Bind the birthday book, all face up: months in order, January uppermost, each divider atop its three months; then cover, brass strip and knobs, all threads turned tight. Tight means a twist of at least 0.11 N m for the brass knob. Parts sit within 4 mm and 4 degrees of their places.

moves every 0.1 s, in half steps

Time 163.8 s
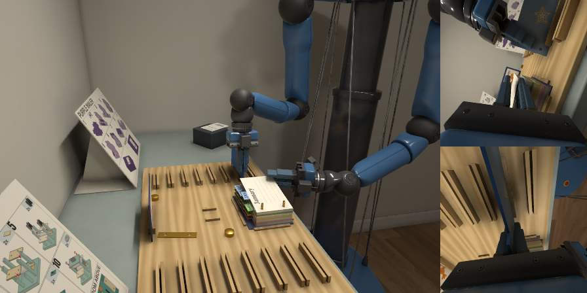C520 R517607473504598483598500521007e573568535 L533601451401496509497599513016e659570473

R502486492 L499500514
R504468482 L500500531
R510454472496500499500 L501498541
R518446465491502496500 L507492542
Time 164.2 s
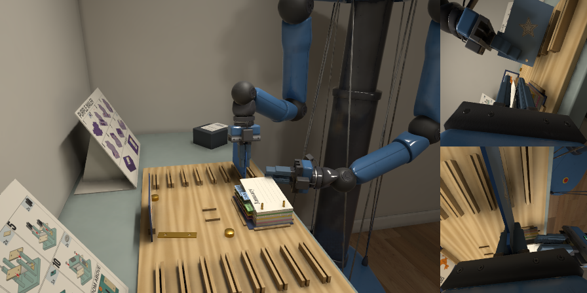C520 R519600468504598481598500521007e570569533 L533601458400496509498599513016e661570473

R533442460482506490500 L518482529497502503500
R543442454474506486500 L531474507492504507500
R550442449471508483500 L536468473487506514500
R550442447469508483500 L536470446484512519500
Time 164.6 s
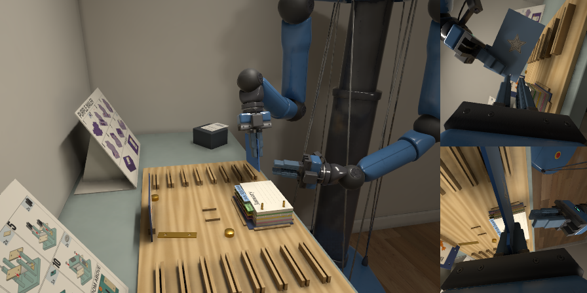C520 R528587458512592462599494515007e569569533 L540595456401490513490599506016e666569475

R546444447471506483500 L534474430481514522500
R541446441476506480500 L531476425478514524500
R530454429483502474500 L531476423476514526500
R520462418490498469500 L531474423476516526500
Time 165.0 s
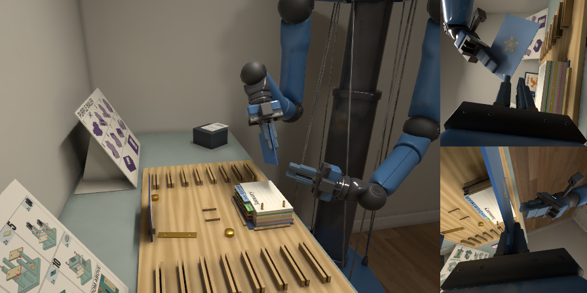C520 R536576443525582448597480514007e565569530 L548590440407476527473596491016e657570473

R511468410497494467500 L531476423478516526500
R508472408499492465500 L531476421478514526500
R506472407499492465500 L531476423476514526500
R508470408501492465500 L533474425476514524500
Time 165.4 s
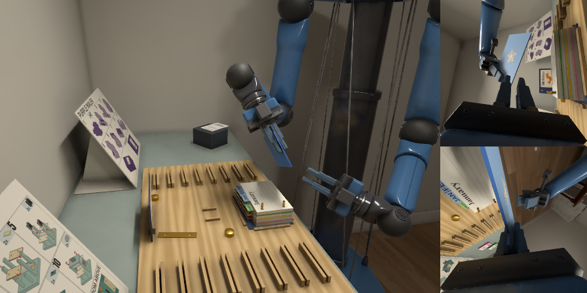C520 R538570423548572450587455520007e551569511 L555585423416465542454586480016e645569459

R508468408501492465500 L529476431479514522500
R506468407501492467500 L521476441481512521500
R504470407499494467500 L503478468486510515500
R503470411499494465500 L487480493492506509500
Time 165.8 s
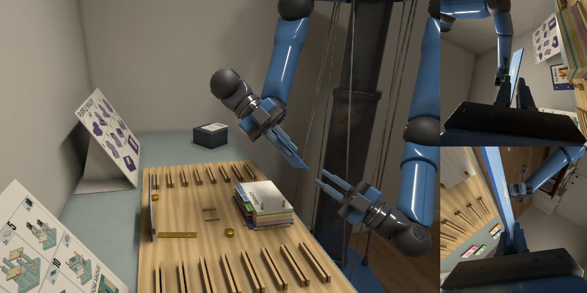C520 R540563402568557454571434524007e540562493 L558581413425460553441577474016e637563441

R502472423500494469500 L475480511
R503476437501496478500 L471480522
R501486465499498487500 L468482526
R500496490499500496500 L468482524
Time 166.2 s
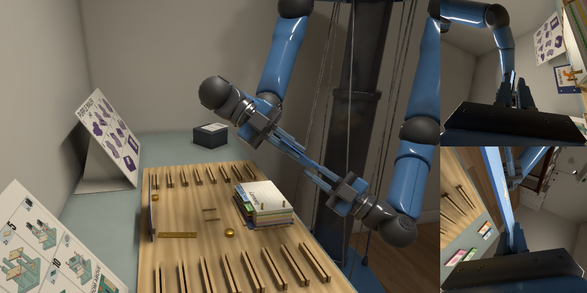C520 R540559391577546456560424526007e535555482 L551577417426460554440576474016e636564444

L473484521
L480488516
L488492510
hold
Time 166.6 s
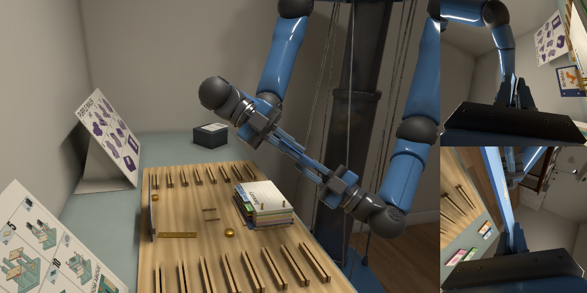C520 R540559391577546456560424526007e535556482 L547574420426460554440576474016e635564446

hold
hold
L500500500500500500484
hold
hold
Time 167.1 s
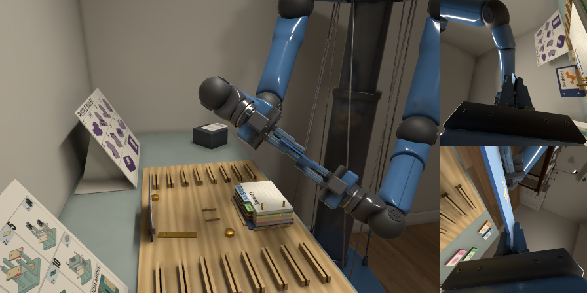C520 R540559391577546456560424526007e535556482 L547574420426460554441576474003e635564446

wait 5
R500500500500500500521
hold
hold
hold
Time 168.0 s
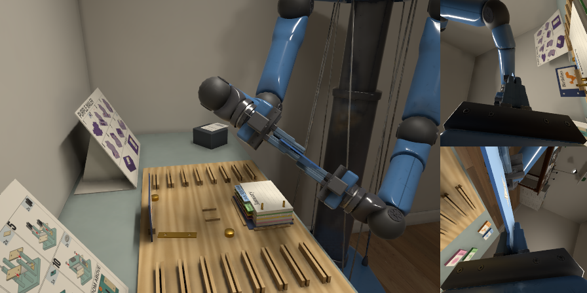C520 R540559391577546456560424526014e535556482 L547574420426460554441576474002e635564446

hold
hold
R492492500 L509504498
R476478497 L524514493
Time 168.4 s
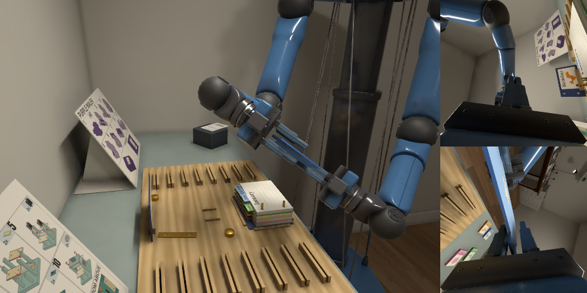C520 R539559391577546456560424526028e534555482 L548575420426460554440576474002e635564446

R460470495500500502500 L528522496502498498500
R445470498499500506500 L522524503508496493500
R432484512496502511500 L507520516511492488500
R418504527492506519500 L489514532516490483500
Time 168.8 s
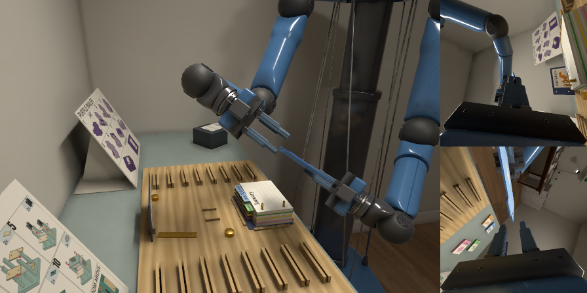C520 R528553391575549455563427527028e528551479 L552580420422462549445580476002e639566450

R412520538491506523500 L477510542519488479500
R411526544491506525500 L472510545519486479500
R408530546490508527500 L472510543519486479500
R409530544490508528500 L475510542521486478500
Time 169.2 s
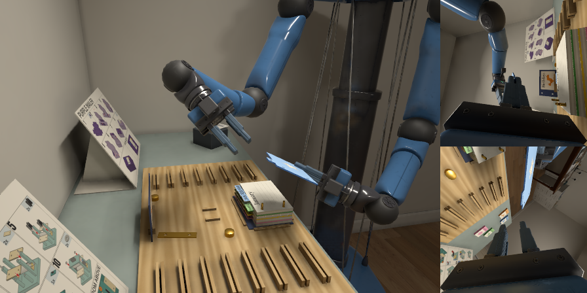C520 R508559401562558447577442528028e523552485 L546582430412469536461591484002e647569463

R409530544490508528500 L475512542521486478500
R409530544492508529500 L475512542521486480500
R407530543492506527500 L474512544521488480500
R406528545490506527500 L474512544519488478500
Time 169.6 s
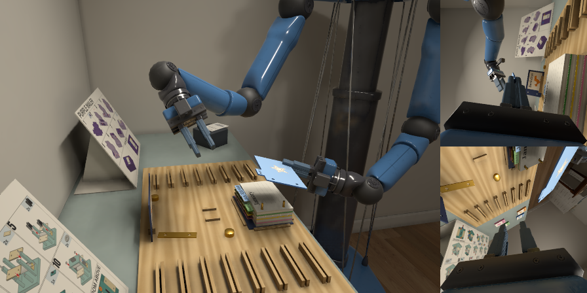C520 R487565410546565440588462527028e519554492 L540585439405479523478597496002e656570472

R406528545490508528500 L475512542519486478500
R408528546490508528500 L477512542519486479500
R409528544490508527500 L479518539518490483500
R407528543490508527500 L485528530513492486500
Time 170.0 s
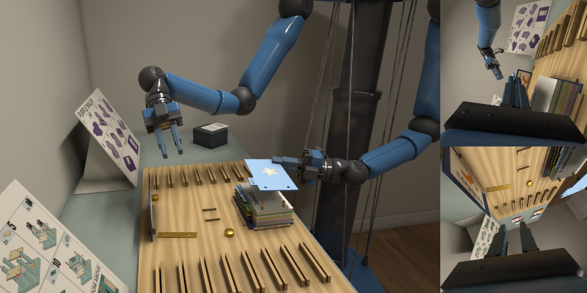C520 R466572420529568433596483524028e516554498 L535588448401492511493599509002e662569474

R413524541491506525500 L490534516508494490500
R429522536493506521500 L494538507
R454516525495504515500 L498528502
R479506512 L500512500
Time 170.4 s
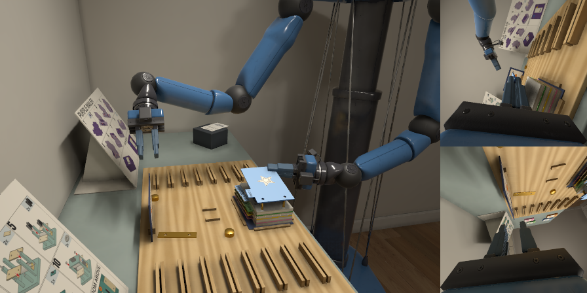C520 R451577428516567428598499521028e513554503 L533595451400496508497599513002e662569474

R498500502
hold
hold
hold
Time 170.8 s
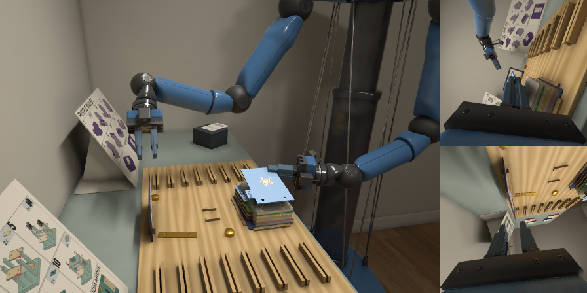C520 R451577428516567428598500521028e513554503 L534596451400496508497599513002e661569474

R500518500 L500504500
R500540500 L500508500
R500554500 L500510500
R500558500 L500508502
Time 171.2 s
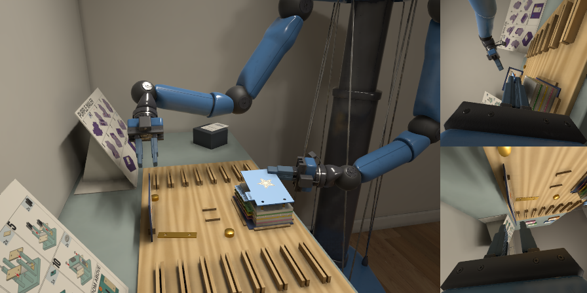C520 R450584428516567428598500521028e514554503 L534597451400496508497599513002e661570473

R500554500 L500508502
R500546500 L500508500
R500536500
R502526500
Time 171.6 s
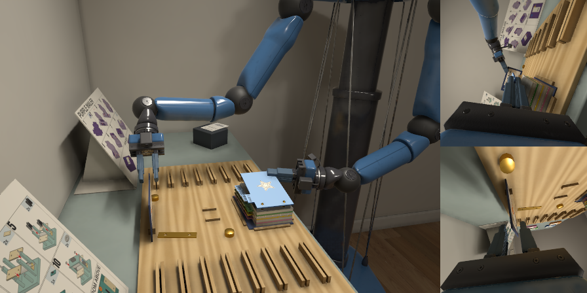C520 R450595428516567428598500521028e514555503 L533599451400496509497599513002e660570473

R502514502
hold
hold
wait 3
R500498498
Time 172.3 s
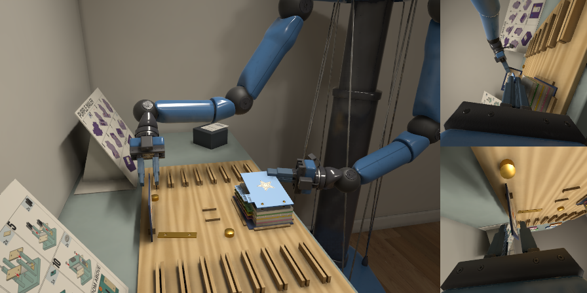C520 R451597428516567428598500521028e514555503 L533599451400496508497599513002e660570473

hold
R500498500
hold
hold
R500500500500500500472 L500502500
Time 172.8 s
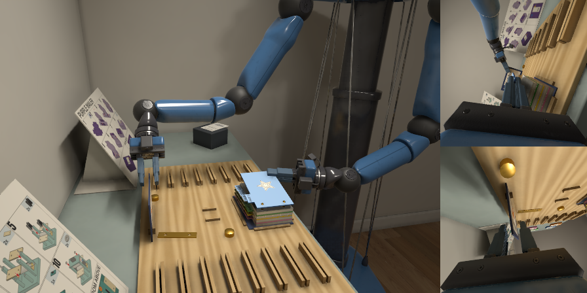C520 R451597428516567428598500521028e514555503 L533599451400496508497599513002e660570473

hold
L500504500
L502506500
L502506500
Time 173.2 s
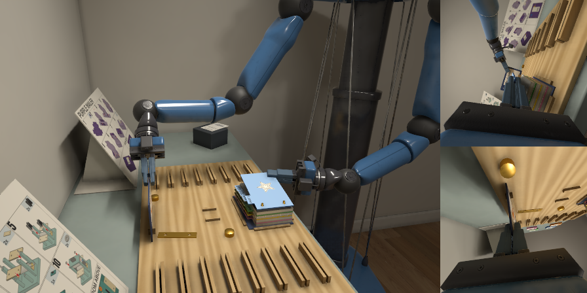C520 R450597428516567428598500521007e514555503 L534600451400496508497599513002e660570473

L500506500
L500504500
L500502500
hold
hold
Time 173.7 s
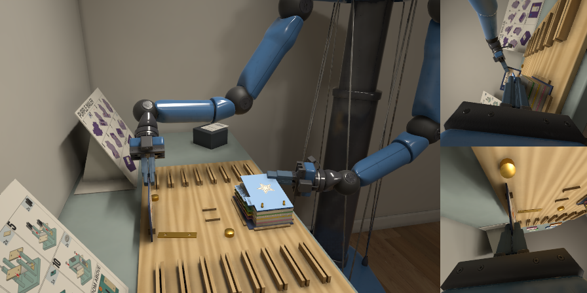C520 R450597428516567428598500521006e514555503 L533601451400496508497599513002e659570473

L500500500500500500514
hold
hold
hold
R502496500 L501500504
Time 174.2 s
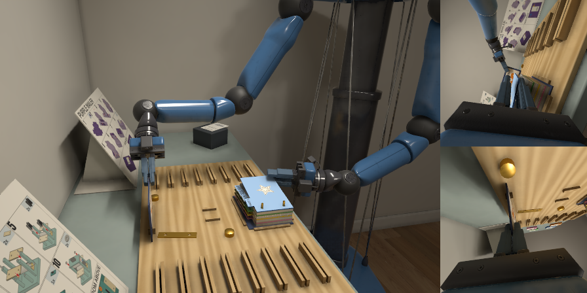C520 R450597428516567428598500521006e514555503 L533601451400496508497599513016e659570473

R502480500 L501500516
R502462500 L500498531
R508444502501502496500 L502496539
R518436502500502490500 L505492542
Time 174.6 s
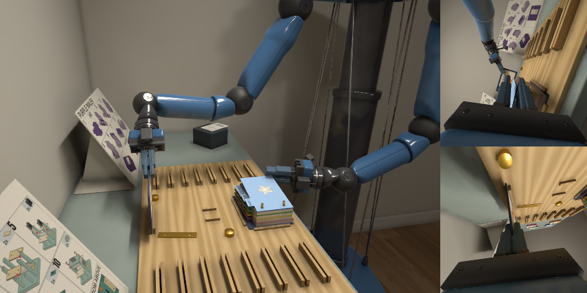C520 R451589428516567428598499520006e515555503 L533601456400496508497599513016e661569473

R537432500498502481500 L516478532497502503500
R551430499498504473500 L524462511496502507500
R561430501497504467500 L520446484492506517500
R567428500498504463500 L512432462487508524500
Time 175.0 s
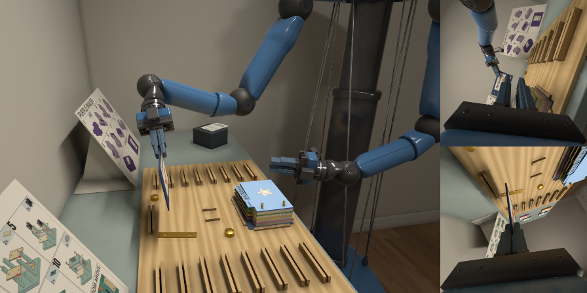C520 R461574429525563426597481517006e517556504 L537593459401490511491599509016e666569474

R571430501498504463500 L505428448484510527500
R577432502498504463500 L500426443485510530500
R583436506498504463500 L500428443485510532500
R590438509498504463500 L502426443483510531500
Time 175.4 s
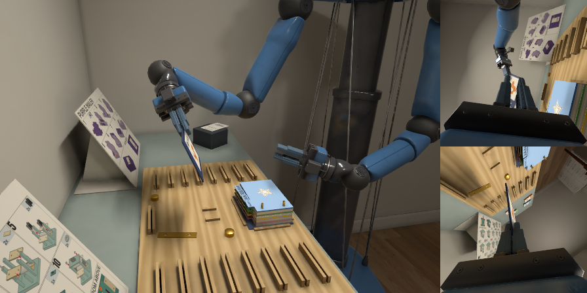C520 R478559429538553425589456514006e522559505 L538577447407471520470595499016e659570473

R594436510498504461500 L504426444483510531500
R594436510498502461500 L502428443483510531500
R594438510498502463500 L499432449486510528500
R590440509498504463500 L495436458487510524500
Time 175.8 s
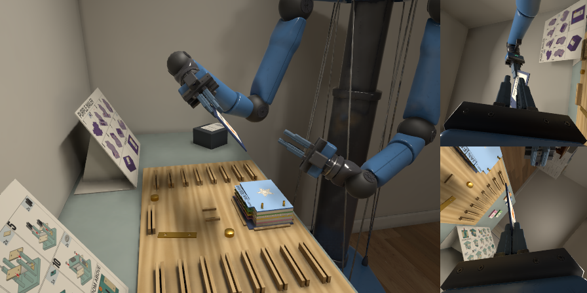C520 R499545432549540423573433512006e530563508 L538561435417454532449586491016e647569465

R580446507497504467500 L482444478490506518500
R564456508498502473500 L470454498496502511500
R536474506497500485500 L460462514
R512490503 L457468521
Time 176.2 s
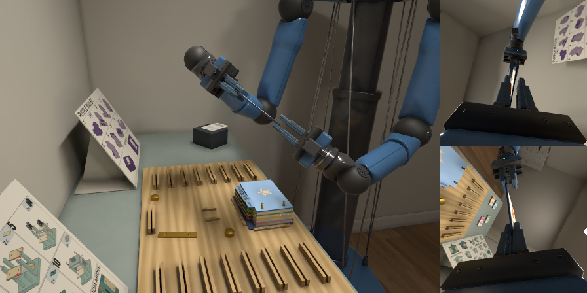C520 R512536433554530421560421511006e537566511 L532551433423448537441580489016e640568460

L459474520
L466480515
L482488508
hold
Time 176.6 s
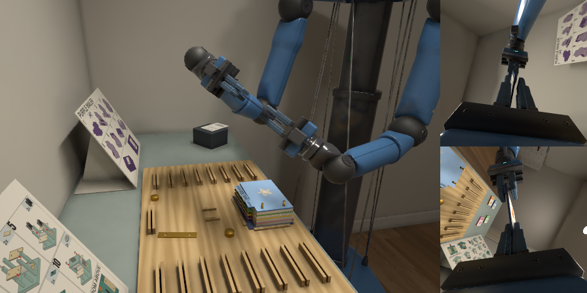C520 R512536433554529421559420511006e537566511 L525546436423448537441580489016e637567459

hold
hold
L500500500498500500484
hold
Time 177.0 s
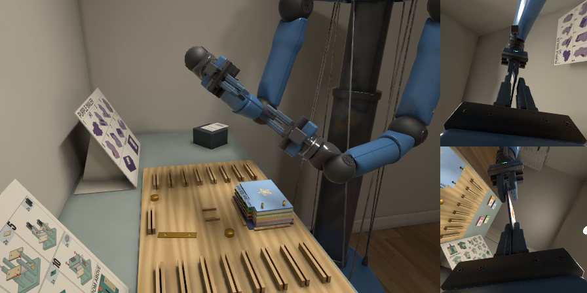C520 R512536433554529421559420511006e537566511 L525546436423448537441580489016e637567459

hold
hold
hold
hold
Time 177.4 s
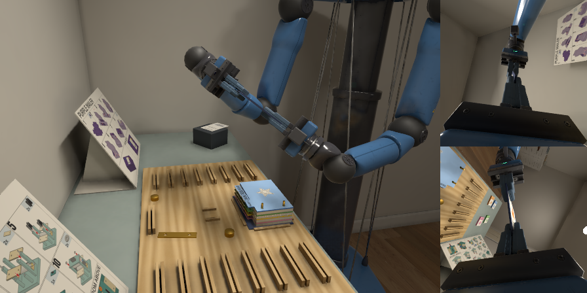C520 R512536433554529421559420512006e537566511 L525546436423448537441580488002e637567459

hold
hold
R500500500500500498522
hold
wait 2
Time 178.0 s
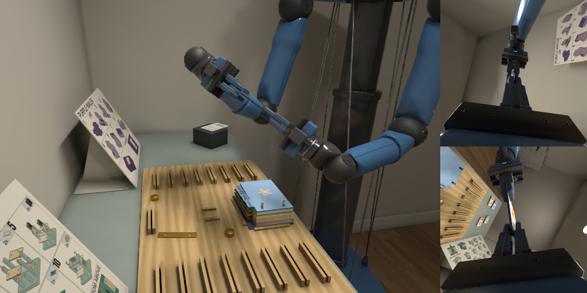C520 R512536433554529421559420511019e537566511 L525546436423448537441580488002e637567459

hold
hold
R491494502 L508504500
R476484507502500502500 L521514498
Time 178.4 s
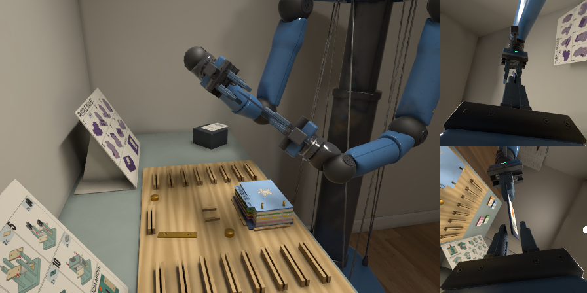C520 R511536433554529421559420511028e536566511 L526547436423448537441580488002e637567459

R463488502503500507500 L529524500502500498500
R455508488506498511500 L532532503503498495500
R455534470508494518500 L525540507506496489500
R459560452511494527500 L514544513510494484500
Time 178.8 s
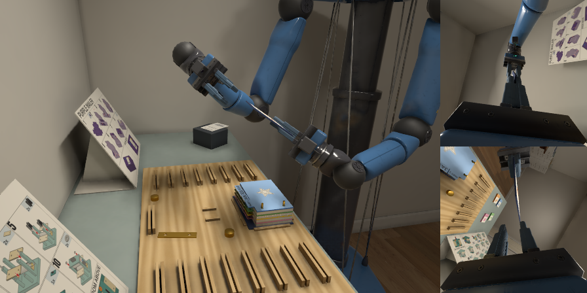C520 R502538430553536424565425510028e528562506 L532554437420451534445583490002e643569463

R463576443514494532500 L506546518511494480500
R464578441516492532500 L504548519511494478500
R464576449518492532500 L502548521513492476500
R463572461518492530500 L502550521513492476500
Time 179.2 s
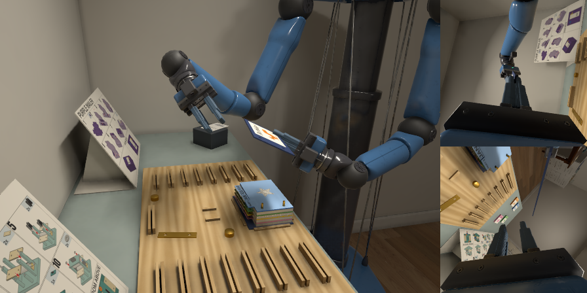C520 R494554418547556432580441507028e524559499 L533564441411463526460592496002e651570468

R465564474518490530500 L504550521513492476500
R468558485518488529500 L503548523513492476500
R469556491521488527500 L504548521511492476500
R467554493521488527500 L504548521511492476500
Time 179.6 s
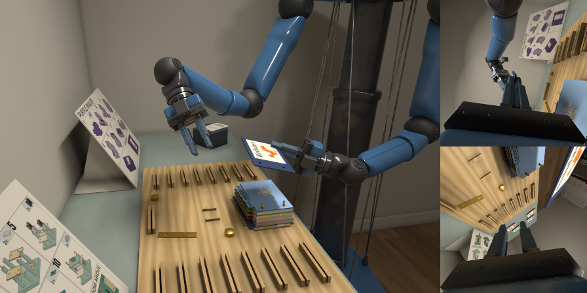C520 R487568414539574446590458508028e521555492 L534575446404478517478597503002e658570473

R467552493520486529500 L502550521511492476500
R469552493518486529500 L504550521513492478500
R469552493519488527500 L504550517510494482500
R467552493521488527500 L503550513507496485500
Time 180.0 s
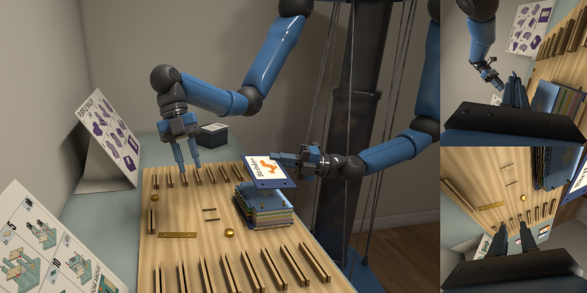C520 R479580413527588461596476513028e520552487 L534587450401492510494599511002e663569475

R469548493519488527500 L500546508504498491500
R473540494516490522500 L499540504
R482528496511494515500 L500526500
R492510498505498507500 L500510500
